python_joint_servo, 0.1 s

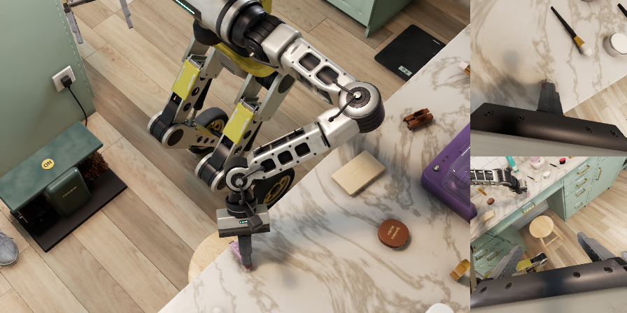R joints 74 42 -29 138 -81 88 31, 306 -62 252, 28 69 -67, 90 -44 -7, 110. L joints -14 101 -3 117 53 -68 -86, 409 506 25, 37 48 -80, 79 -61 0, 0. Torso joints 287. Camera 753 839 1266, -36 -37 -86, -71 70 -1
right.servo_j([1.291, 0.737, -0.513, 2.403, -1.420, 1.539, 0.535])
right.gripper.move(0.110)
left.servo_j([-0.246, 1.759, -0.047, 2.036, 0.917, -1.189, -1.495])
left.gripper.move(0.000)
torso.move(0.287)

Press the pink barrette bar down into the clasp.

right.servo_j([1.292, 0.738, -0.511, 2.403, -1.418, 1.540, 0.535])
left.servo_j([-0.092, 1.802, -0.137, 2.075, 0.993, -1.220, -1.517])
left.gripper.move(0.034)
